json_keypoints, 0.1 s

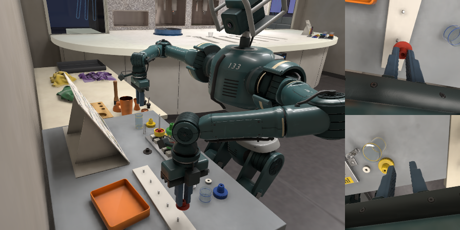R 337 -329 109, -1 0 -100, 2 -100 0, 26. L 467 310 84, 0 1 -100, -100 -1 0, 14. Base. Camera 741 735 548, -44 -80 -41, -88 47 3
{"right": {"points": [337.4, -328.9, 229.3, 336.2, -306.5, 109.2, 337.0, -352.4, 109.5]}, "left": {"points": [467.2, 309.1, 204.0, 450.2, 309.9, 84.1, 484.0, 310.1, 84.0]}, "base": [0.0, 0.0, 0.000]}

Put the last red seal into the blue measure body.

{"right": {"points": [337.6, -328.7, 229.7, 336.5, -306.3, 109.6, 337.3, -352.3, 109.8]}, "left": {"points": [440.1, 266.8, 224.0, 425.4, 267.5, 104.1, 453.8, 267.7, 104.0]}, "base": [-0.2, -0.1, 0.000]}
